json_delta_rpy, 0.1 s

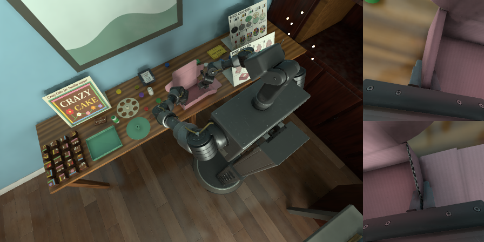R 577 -171 18, 36 -1 -93, -2 -100 0, 3. L 569 68 19, 37 0 -93, -2 -100 -1, 9. Base. Camera -62 404 1219, 36 -19 -91, -58 -81 -6

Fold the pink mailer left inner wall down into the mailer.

{"right": {"rotation": {"roll": 0.0, "pitch": -0.1, "yaw": 0.2}, "grip": 0.04}, "left": {"grip": 0.07}}
